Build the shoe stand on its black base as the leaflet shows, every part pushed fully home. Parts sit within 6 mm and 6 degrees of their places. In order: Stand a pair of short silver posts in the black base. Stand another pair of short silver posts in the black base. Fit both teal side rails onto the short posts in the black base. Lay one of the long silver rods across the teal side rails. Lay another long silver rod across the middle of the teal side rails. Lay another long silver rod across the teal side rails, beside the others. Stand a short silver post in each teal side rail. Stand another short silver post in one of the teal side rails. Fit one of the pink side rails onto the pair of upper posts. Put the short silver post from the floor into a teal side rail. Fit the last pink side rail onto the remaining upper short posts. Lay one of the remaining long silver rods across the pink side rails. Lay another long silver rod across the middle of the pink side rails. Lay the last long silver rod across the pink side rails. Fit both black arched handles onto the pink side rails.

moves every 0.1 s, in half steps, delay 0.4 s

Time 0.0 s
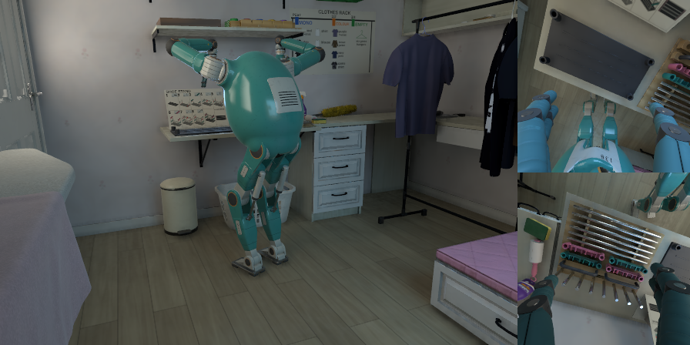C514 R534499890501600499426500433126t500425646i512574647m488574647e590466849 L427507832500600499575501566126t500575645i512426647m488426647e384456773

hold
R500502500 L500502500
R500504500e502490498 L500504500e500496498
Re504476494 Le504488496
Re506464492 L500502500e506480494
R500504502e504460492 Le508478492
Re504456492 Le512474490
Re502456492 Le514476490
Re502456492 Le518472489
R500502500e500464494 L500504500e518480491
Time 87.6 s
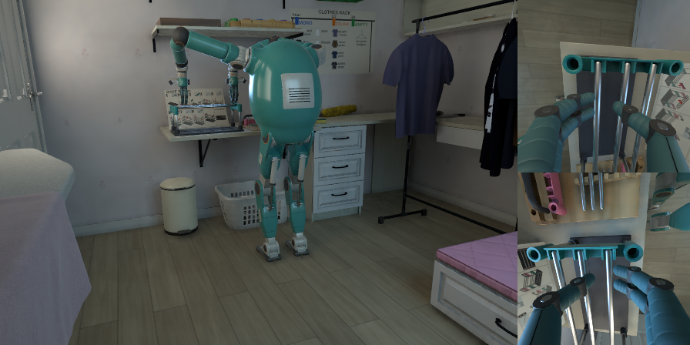C514 R458530845495599513535514408026t500478645i512521646m488521646e527445863 L385529819495599513466486593026t500522645i512479646m488479646e399447743

R567502565495500498500 L582502572497500497500e480520591
R565508566 L582504572497500497500e489514598
R566510567497502497500 L582504572497500499500
R567512565497502497500 L583504569496500500500
R566514563497500497500 L583504569495500498500
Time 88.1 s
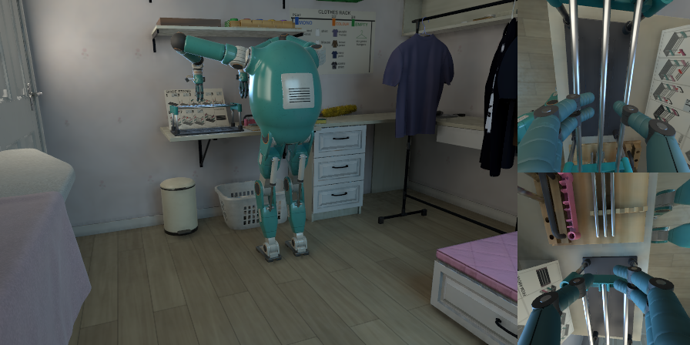C514 R475527861496600509536510407027t500478646i512521646m488521646e545442876 L407528838497600509466491593027t500522646i512478647m488479646e393452763

R565514566497500497500 L582504572
R565512566497500497500 L582502572497500499500
R567512565497500499500e565506514 L583504569497500497500e536512602
R567514565496500500500e562506513 L583504569497500497500e543508599
R567512565 L581504570497500499500
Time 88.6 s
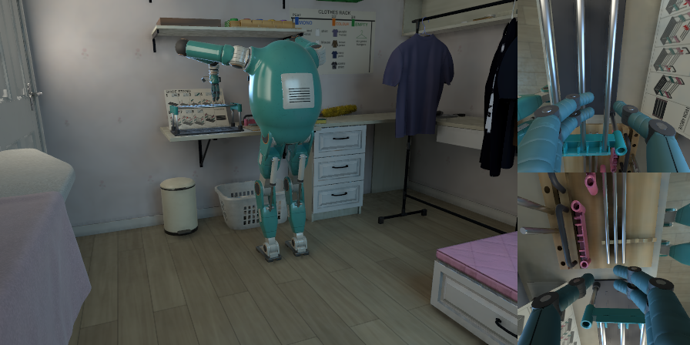C514 R493530879498600505535506407027t500478646i512521646m488521646e563445884 L430529858498600505466494594027t500522646i512478647m488479646e395457791

R567514565497500497500 L581504570497500499500
R565510566497500497500 L582500572497500499500
R564512564 L581502570497500497500
R566514563497500499500 L581504570497500499500
R566514563497500497500 L581506570497500499500
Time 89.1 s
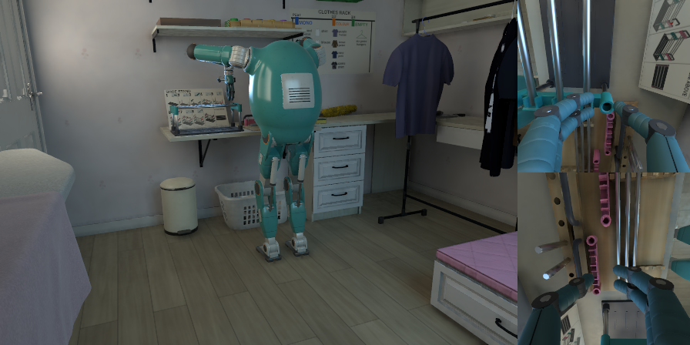C514 R510534896499600502535502406027t500478646i512521646m488521646e581447888 L452530877499600502465498594027t500522646i512478647m488479646e407460818

R566512563497500497500 L581512568497500499500
R564512564497500499500 L578516567497500499500
R557510556497502499500 L569528560
R546508545 L556536547499498498500
R533506531499500498500 L532534529
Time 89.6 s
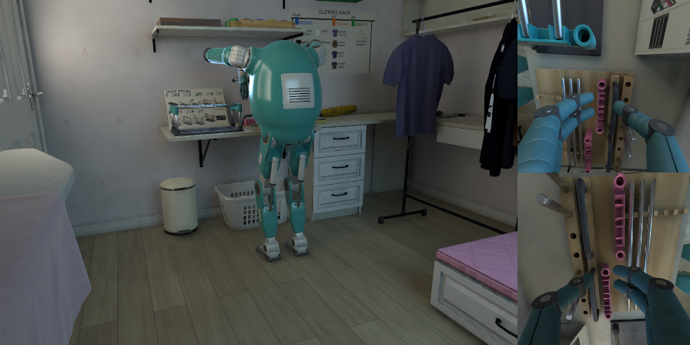C514 R528537914501600498535498407027t500478646i512521646m488521646e593452888 L475531896500600498465502594027t500522646i512478647m488479646e429465839

R520504518 L513526512
R507502508 L501516504
hold
R500500500 L500500500
hold
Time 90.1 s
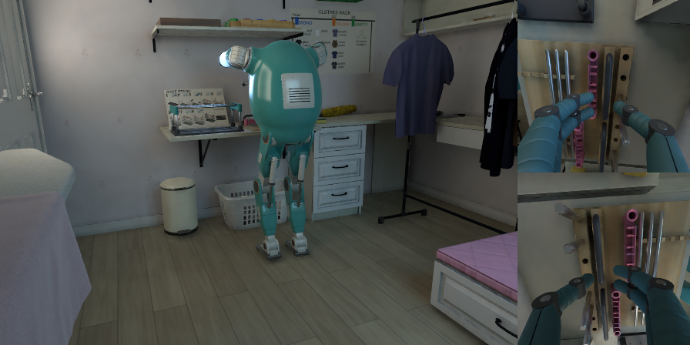C514 R539539924501600496535496406027t500478646i512521646m488521646e598456888 L487539907501600496465504593027t500522646i512478647m488479646e446471847

B501500500
B508495500
B519487500
B528481500
B530480500
B523485500
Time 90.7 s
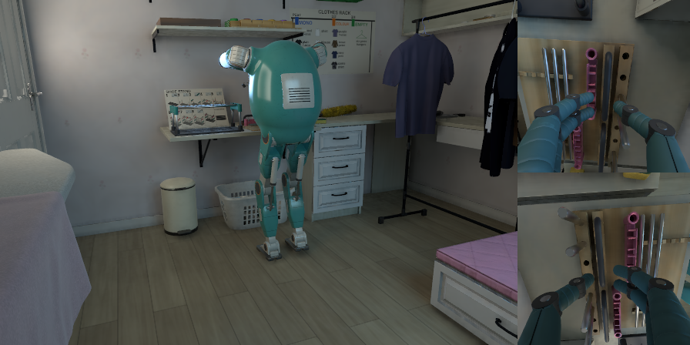C514 R539539925501600497535496406027t500478646i512521646m488521646e598456889 L487539907502600497465503593027t500522646i512478647m488479646e446472848

B510493500
hold
hold
hold
hold
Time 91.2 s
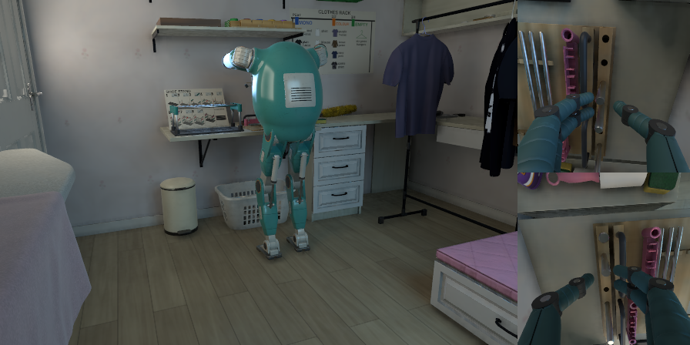C514 R543540942501600496535496406027t500478646i512521646m488521646e602456904 L491540924501600496465504593027t500522646i512478647m488479646e450472863

hold
hold
R499498498
hold
hold
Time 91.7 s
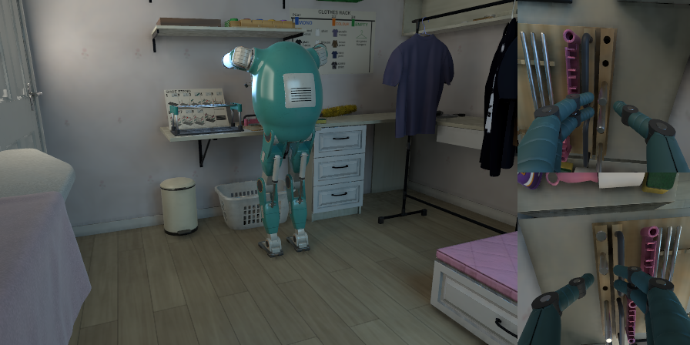C514 R543540940501600496535496406027t500478646i512521646m488521646e602456903 L491540922501600496465504593027t500522646i512478647m488479646e449472862

R501508502t500505500i500496500m500496500 L500504500t500495500i500506500m500504501
R503520501 L502510499
R503538501t500505500i500496500m500496500 L502530499t500494500i500506500
R501548502t500505500i500496500m500496500 L502546499t500494500i500506500m500506500
R499542503t500505500i500496500m500496500 L500544500t500495500i500506500m500506500
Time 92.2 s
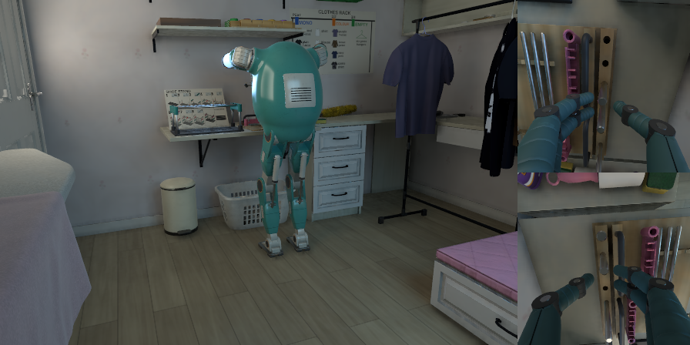C514 R543540940501600496535496406025t500478646i512521646m488521646e602456903 L491540922501600497465504593025t500522646i512479647m488480646e449472862

R501528502t500505500i500496500m500496500 L500530500t500495500i500506500m500506500
R500514500t500504500i500496500m500495500 L500514500t500498499i500503499m500502499
Rt500503500i500496500m500495500 Lt500492496i500506497m500506497
Rt500501500i500496500 Lt500487494i500509496m500510496
Rt500506497i500497498m500497498 Lt500486494i500510496m500511496
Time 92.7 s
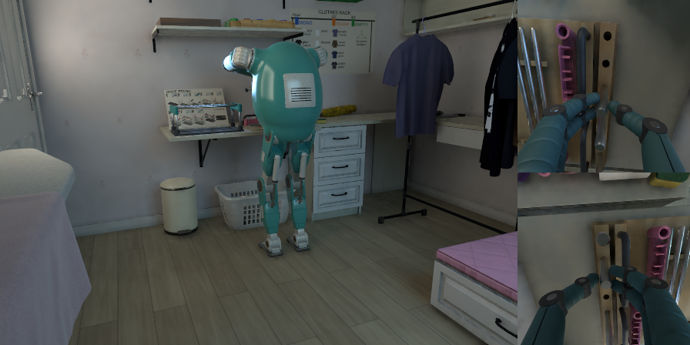C514 R543550940501600496535496406011t500486646i512515646m488515646e600461904 L491549922501600496465504593009t500513646i512488647m488487647e451477862

Rt500512494i500493497m500493497 Lt500486494i500510496m500511496
Rt500515493i500492496m500491496 Li500510496m500512495
R500498500t500514493i500490496m500490496 L500496500
R500488500 L500484500
R500476500t500514494i500489496m500489496 L500468500
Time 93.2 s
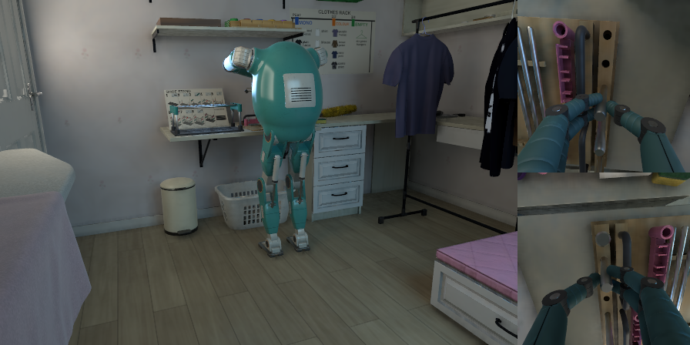C514 R543550940501600496535496406006t500489645i512512646m488512646e600462904 L491550922501600497465504593004t500510644i512490646m488488646e451477862

R499460498 L500440500
R499446496 L497418497
R492432490 L490404491
R484430480 L482400481
R476432469t500512495m500490496 L471402468
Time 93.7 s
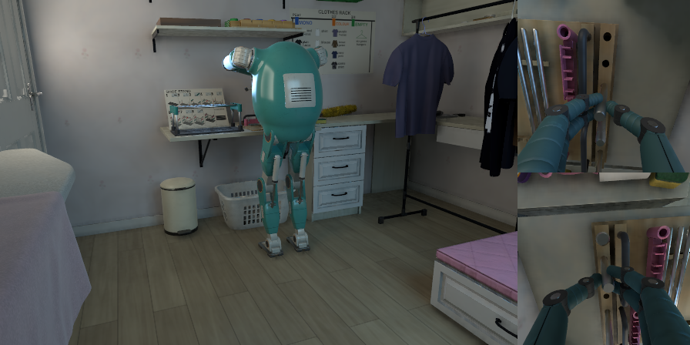C514 R543546940501600496535496406004t500491645i512512646m488511646e601459904 L491542922501600497465504593004t500510644i512491646m488488646e450473862

R467440457 L459412458
R461450446t500511495i500490496m500491496e488462492 L446426447
R455458442 L439440439
R454464438t500510495i500491496m500492496 L433454433
R453472436 L429466428
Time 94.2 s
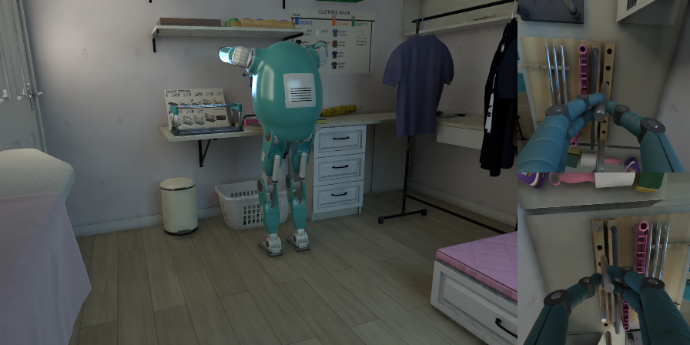C514 R539528934501600497535497406004t500491645i512512646m488511646e602450902 L485517915501600497465503593004t500510644i512491646m488488646e440458857

R450476435m500492497 L425476425
R450478433t500511495 L425484425
R450482433498498501500t500512494i500489496m500490496 L423490426
R450484435 L423492424
R450486433 L425494423
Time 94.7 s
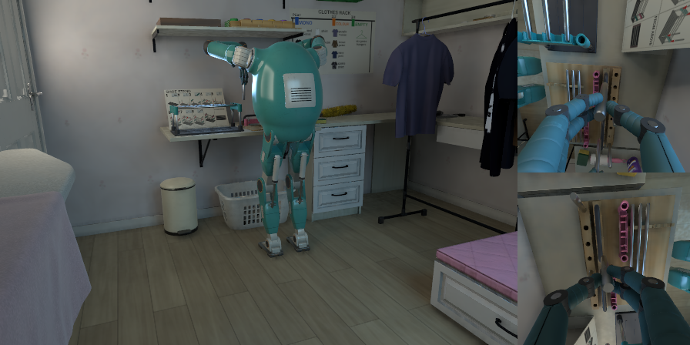C514 R526518917502600497535497406004t500490645i512512646m488511646e596442900 L466505896501600497465503593004t500510644i512491646m488488646e419452840

R450486433e454478491 L425494423
R452488433 L423494424
R450488433499500503500 L423492424
R450488433 L425494423
R452486433 L425494425
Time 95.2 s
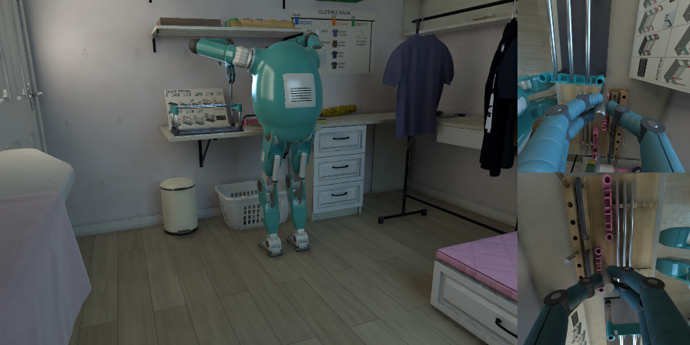C514 R513514899502600497536496407004t500491645i512512646m488511646e585438899 L446503876501600497465503593004t500510644i512491646m488488646e403450816

R452486433 L423494424
R450486433 L423492424
R450486433 L423492424501502502500
R452486433 L423494424
R452486435 L425494423
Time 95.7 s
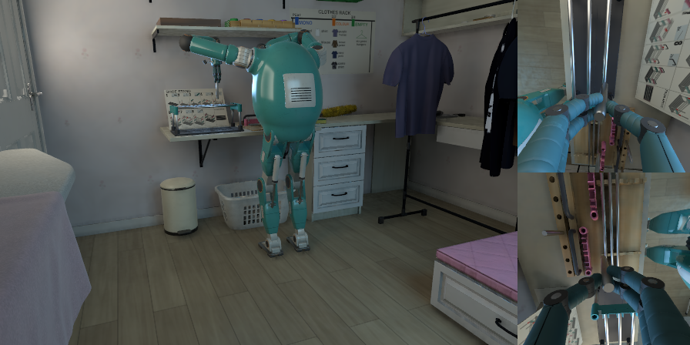C514 R500511880501600497536496407004t500491645i512512646m488511646e571433896 L425501855502600497465504593004t500510644i512491646m488488646e397449787

R450486435 L425492423
R450486433498500501500 L423492424498500501500
R452486433e442486460 L423494424i500508497e527498435
R452488435 L423496424e525502442
R450488433 L425496423
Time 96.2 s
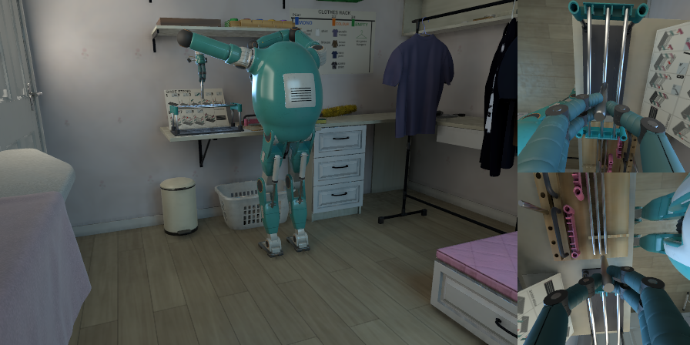C514 R486507862501600497536497407004t500491645i512512646m488511646e555430888 L404499834501600497465503594004t500510644i512491646m488488646e402445761

R452490435 L424502422
R456498439 L425512425
R463506452 L437524440499500503500
R472512465 L455534455
R487516481 L476534475
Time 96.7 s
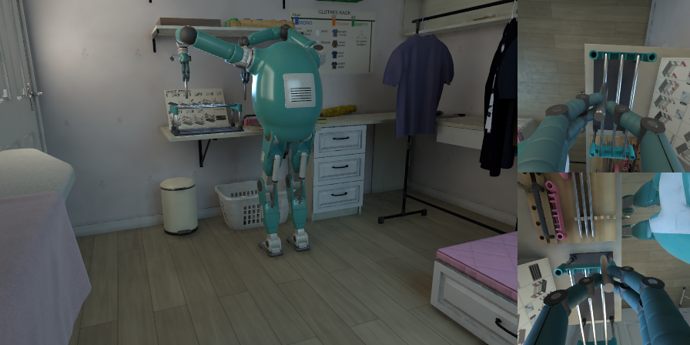C514 R473504844501600497535496407004t500491645i512512646m488511646e539428876 L383498813502600497465503594004t500510644i512491646m488488646e410444746

R495514493 L491524493
R500510500 L500512500t500488495
hold
hold
hold
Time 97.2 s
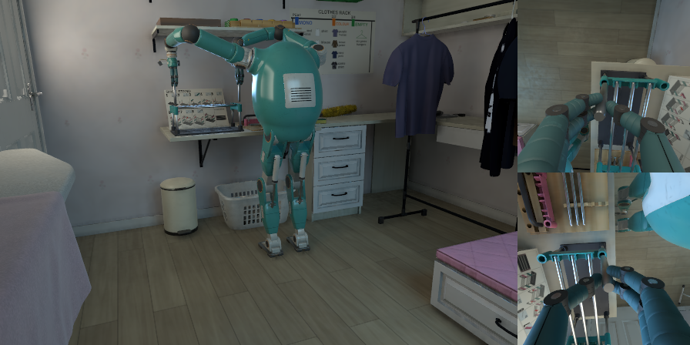C514 R467507836501600497535496407004t500491645i512512646m488511646e532430871 L373506803501600497465503594004t500510644i512490646m488488646e412444742

Lt500489495i500508497
hold
Li500507497m500511495
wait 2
R499502503499500498500 L498502501
R500504504499500496500 L499506503499500498500
R498506507497500497500 L499508503
R498508507497500497500 L498508501499500498500
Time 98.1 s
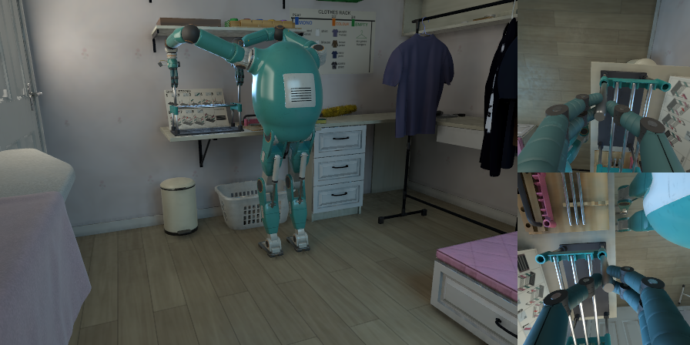C514 R467507836501600496535496407004t500491645i512512646m488511646e532430871 L373506803501600497465503594004t500510645i512490646m488488646e413444742

R500514504 L500512500e496508501
R500520500 L500518500
R500522500 L500522500
R500520500 L500522500
R502524499t500511495i500488495 L500522500
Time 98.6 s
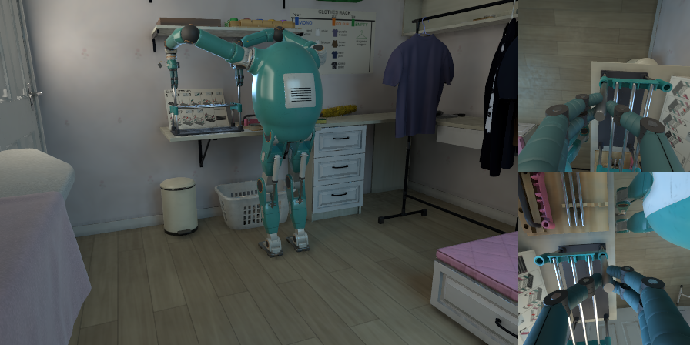C514 R467509837504600494535493407004t500491645i512512646m488511646e531433872 L373508803502600496465504594004t500510645i512490646m488488646e412444743

R502530499 L500520500
R501530502t500512495i500488495m500490496 L500518500
R500528500 L498514501
L497514499
L497514499t500488494i500508497m500513495
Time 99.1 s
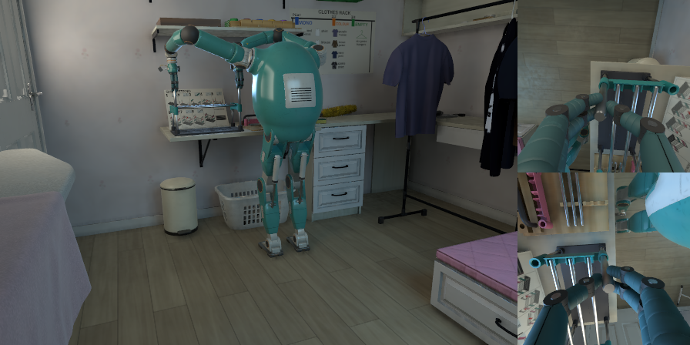C514 R467513837503600494535493407003t500491644i512512646m488511646e530435872 L373514803502600496465504594004t500510645i512491646m488488646e411445743

R500512500t500513493i500490496
hold
Rt500513494 Lt500491496i500506497m500510496
R500508500t500507497i500494498m500495498 L499508498t500497499i500502499m500504499
R500504500t500495500i500503500m500504500 L499504498500500500500t500501500i500499500m500499500
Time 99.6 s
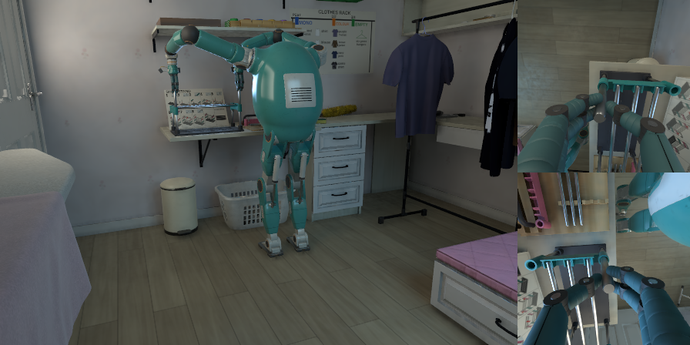C514 R467516837503600494535493407003t500491644i512512645m488511645e530436872 L373515803502600497465504594003t500510644i512491645m488488645e411445744

R499500498500500500500t500487501i500509501m500510501 L498500501t500502500i500498500m500498500
R499494498t500486501i500509501m500511501 L501494502t500503500i500496500m500497500
R500484500i500508501m500510501 L501482502t500504500i500495501m500496500
R500476500t500496501i500503501m500504501 L500470500t500510501i500489501m500491500
R500462500i500501500 L503452501t500508501m500492501
R503448501m500499500 L509440507t500506501m500496501
R509450512 L526448524
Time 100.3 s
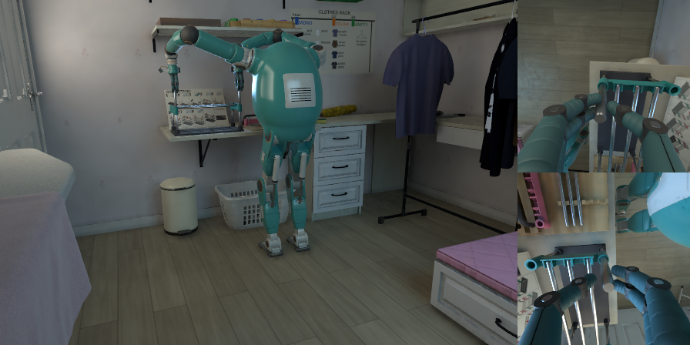C514 R467514837503600494535493407026t500478645i512521646m488521646e530435872 L373513804502600496465504594011t500514644i512487645m488485646e411444743

R519462523 L544470543
R531480538 L561492561t500501500e482508521
R543494552 L573506571e477510530
R551508562 L578516573
R555516567 L578522573
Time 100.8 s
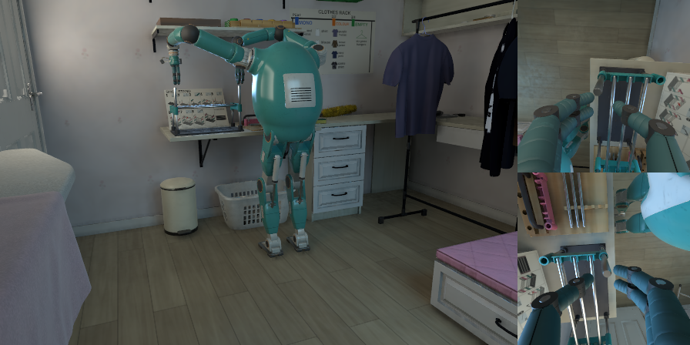C514 R469503840503600494535494407028t500477646i512522646m488522647e534430873 L378501808502600497465504594027t500522645i512478646m488478647e411444744

R555520567502500499500 L578524573
R555524567 L578524573
R554526565 L576524572
R554526565 L576524572
R555526567 L576526572
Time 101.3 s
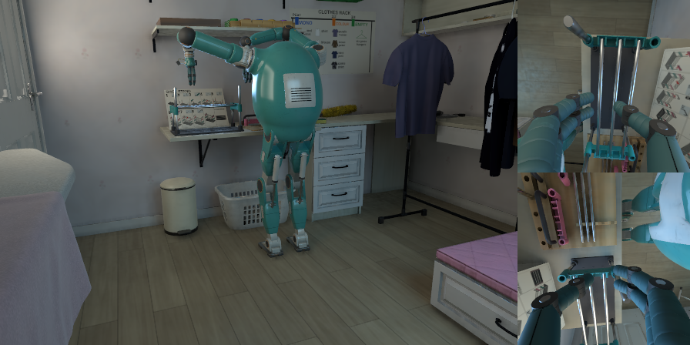C514 R482504856503600494535494407027t500477646i512522646m488522647e549429885 L399505828501600496465504594027t500522645i512478646m488478647e404445756

R555526567502500499500 L578526571502500499500
R556526565 L578524571
R556526565 L578524571e496510599
R555526567 L578524573e502514604
R555524567503500501500 L576524572e512516607
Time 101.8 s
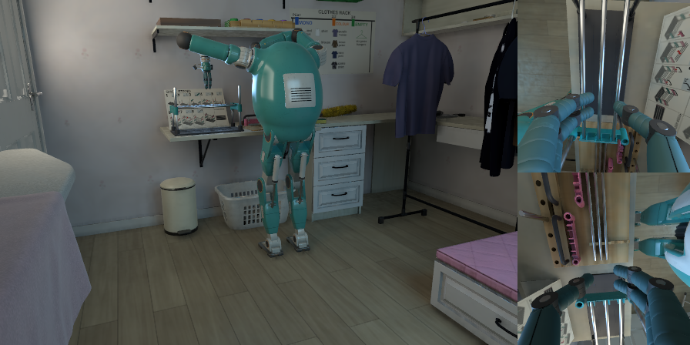C514 R497511874503600495535494407027t500477646i512522646m488522647e566433894 L420511847501600496465504594027t500522645i512478646m488478647e398449778

R555524567 L576526572
R554524565 L576522572
R556528565 L577526570501500497500
R556526565 L578524571
R555524567 L578524571
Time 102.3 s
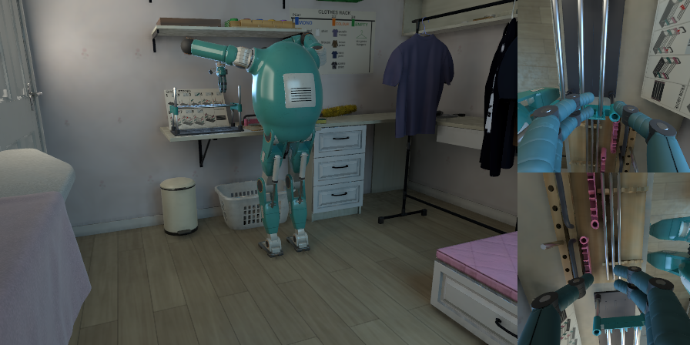C514 R512518892502600496535495407027t500477646i512522646m488522647e583438899 L441518867501600496465504594027t500522645i512478646m488478647e399454807

R556526565e543514501 L577524570
R556526565502500499500 L575524570e561516584
R554524565 L576524572500500500500e568514579
R555522567 L576522572
R556526565 L577526570
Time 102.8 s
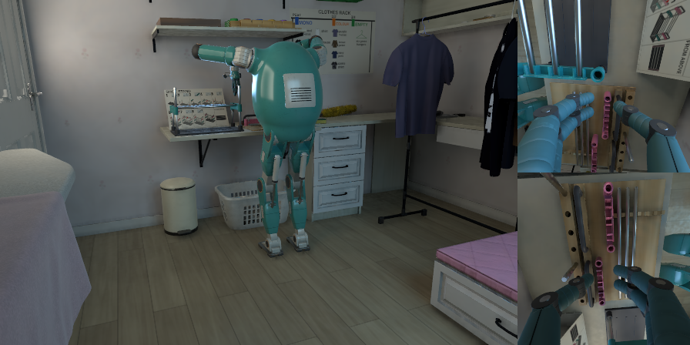C514 R527525909502600495535495407027t500477646i512522646m488522647e597444901 L462524887502600497465504594027t500522645i512478646m488478647e411460833

R556526565502500499500 L578524571
R556524565 L576524572
R556524565 L575524570
R553524563 L574524568
R545520554 L568522562
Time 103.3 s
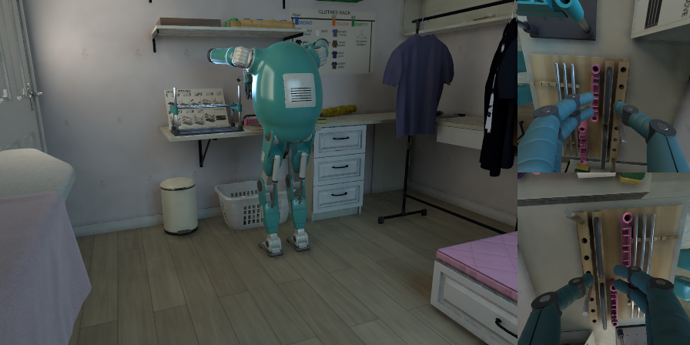C514 R541532927502600496535496407027t500477646i512522646m488522647e606449901 L483531906501600496465504594027t500522645i512478646m488478647e432465853

R537516542 L556518552
R526510529 L537512535
R515506518 L520506520
L507502508
R501502502 L501502502
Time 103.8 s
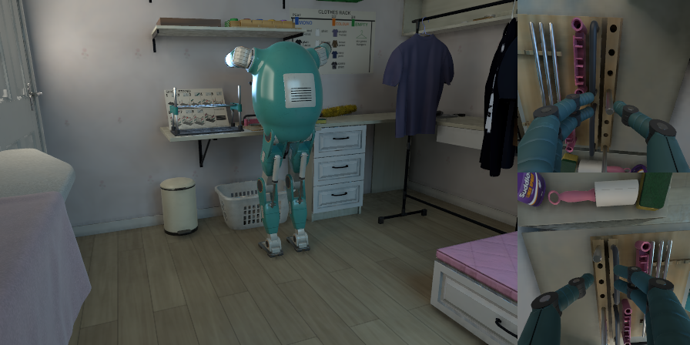C514 R554538943502600496535496407027t500477646i512522646m488522647e610455901 L502537924502600496465504594027t500522645i512478646m488478647e459471864

hold
hold
hold
hold
hold
